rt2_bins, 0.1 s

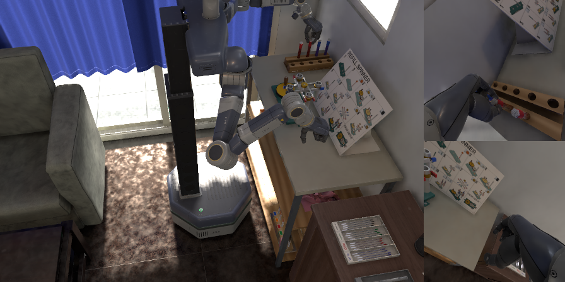R 343 -421 1042, 0 0 -100, 100 0 0, 33, tips 15 14 124, 15 79 125, 7 44 74, -10 40 66, -22 40 60. L 634 335 939, 0 0 -100, -76 66 0, 4, tips 15 -31 124, 16 -57 125, 7 -43 71, -10 -40 63, -21 -40 57. Base. Camera -170 -1250 2069, 10 65 -75, 99 -17 -2

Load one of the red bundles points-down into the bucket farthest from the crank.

0 128 128 128 128 128 128 168 128 128 128 128 128 128 128 128 128 128 128 128 128 128 128 126 124 141 128 128 128 255 128 128 128 128 129 127 128 128 128 128 128 128 128 128 128 128 128 128
